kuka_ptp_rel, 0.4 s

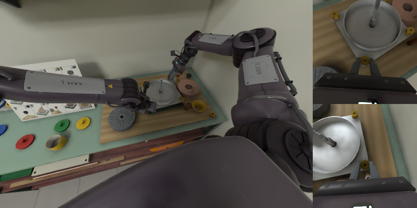R joints 103 47 -131 55 -49 51 -143, 617 -378 944, 13 49 -86, 97 -26 0, 26. L joints 110 0 -118 104 -42 -13 -32, 441 -143 943, 36 -36 -86, -71 -71 0, 27. Torso joints 741. Base. Head -25 54. Camera 122 -34 1441, 52 -25 -82, -43 -90 0

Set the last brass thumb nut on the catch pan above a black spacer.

R: PTP_REL {A1 0.15, A2 0.27, A3 0.00, A4 0.24, A5 -0.06, A6 0.01, A7 -0.09}
R: GRIP(40.0)
L: PTP_REL {A1 -0.11, A2 -0.25, A3 0.17, A4 -0.11, A5 -0.41, A6 -0.01, A7 0.55}
L: GRIP(40.4)
